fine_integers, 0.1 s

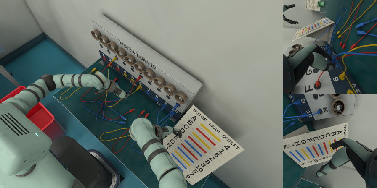R 459 -293 286, -10 -57 -82, 98 -18 0, 81, tips 13 -10 103, 18 89 104, 3 90 105. L 553 62 142, 57 0 -82, 0 100 0, 2, tips 11 -29 105, 13 -49 106, 5 -38 53. Base. Camera 230 -287 1075, 36 27 -89, 66 -75 4
45949,-29315,28610,20561,17080,-6479,8060,1265,-1040,10328,1783,8901,10427,340,8963,10527,55268,6182,14240,-52,25298,-28,232,1139,-2859,10519,1310,-4871,10624,541,-3831,5273,0,0,0

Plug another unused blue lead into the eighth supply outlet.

45978,-30160,28335,20602,17126,-6427,8060,1258,-1031,10331,1785,8896,10429,337,8961,10529,55309,5467,14252,-22,25299,96,0,1351,-4283,10093,1519,-3524,10132,539,-3828,5255,74,-3854,-3
